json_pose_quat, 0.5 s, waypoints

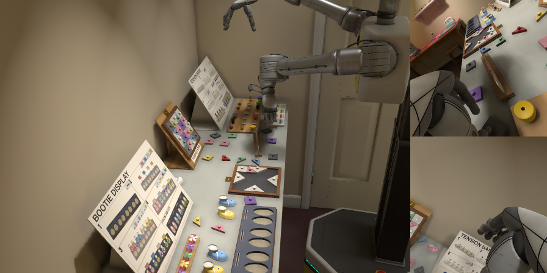R 624 -14 518, 5 0 -100, 100 0 5, 104, tips 9 -10 133, 25 112 135, 7 113 135, -11 113 131. L 506 -58 40, -3 6 -100, 35 -94 -6, 14, tips 16 -29 122, 18 -72 124, 7 -47 80, -11 -43 71. Camera 195 1583 880, 32 -82 -47, -94 -33 -6
{"right": {"position": [0.624, -0.014, 0.518], "rotation": [0.018, 0.707, 0.707, 0.019], "gripper": 0.104, "thumb": [0.009, -0.010, 0.133], "index": [0.025, 0.112, 0.135], "middle": [0.007, 0.113, 0.135], "ring": [-0.011, 0.113, 0.131]}, "left": {"position": [0.506, -0.058, 0.040], "rotation": [0.032, -0.984, -0.176, 0.008], "gripper": 0.014, "thumb": [0.016, -0.029, 0.122], "index": [0.018, -0.072, 0.124], "middle": [0.007, -0.047, 0.080], "ring": [-0.011, -0.043, 0.071]}}

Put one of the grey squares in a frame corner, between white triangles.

{"right": {"position": [0.625, -0.013, 0.518], "rotation": [0.019, 0.706, 0.707, 0.019]}, "left": {"position": [0.507, -0.063, 0.027], "rotation": [0.026, -0.984, -0.176, 0.005], "thumb": [0.016, -0.030, 0.122]}}
